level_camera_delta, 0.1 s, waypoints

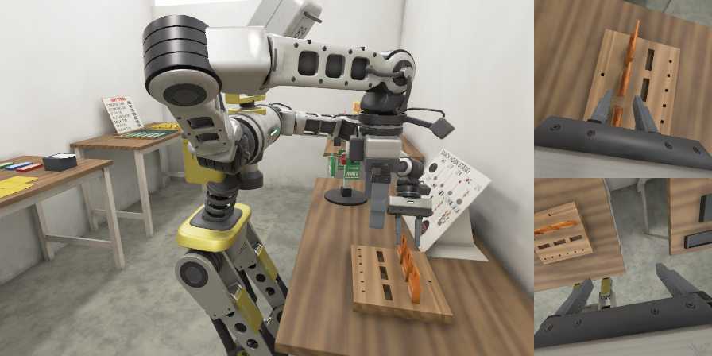R 175 207 486, 0 100 0, -22 0 -97, 110. L 388 445 782, -11 87 -49, -97 0 23, 36. Base. Camera 1277, 0 31 95, 100 1 0

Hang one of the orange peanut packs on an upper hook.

R500501500 L500520490 B500500501
